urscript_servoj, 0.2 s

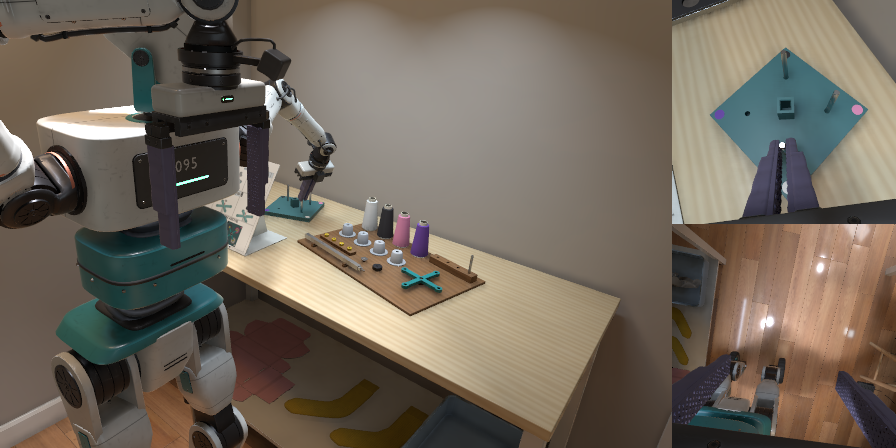R joints 151 28 -122 87 -39 97 -133, 410 -163 457, 0 0 -100, 0 -100 0, 128. L joints 64 124 -126 64 -79 51 -79, -207 790 82, -46 16 -87, 32 95 0, 7. Torso joints 400. Base. Camera 849 -547 701, -51 76 -39, 81 58 6
servoj([2.6276, 0.4825, -2.1315, 1.5181, -0.6889, 1.6912, -2.3210]) # right
rq_move(0) # right
servoj([1.1159, 2.1704, -2.2023, 1.1094, -1.3720, 0.8828, -1.3776]) # left
rq_move(242) # left
set_torso([0.400])
set_base([0.000, 0.000, 0.0000])

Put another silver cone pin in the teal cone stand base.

servoj([2.6286, 0.4802, -2.1305, 1.5173, -0.6877, 1.6920, -2.3194]) # right
servoj([1.1328, 2.1698, -2.2143, 1.0992, -1.3588, 0.8885, -1.3972]) # left
rq_move(254) # left
set_base([0.000, 0.000, 0.0001])
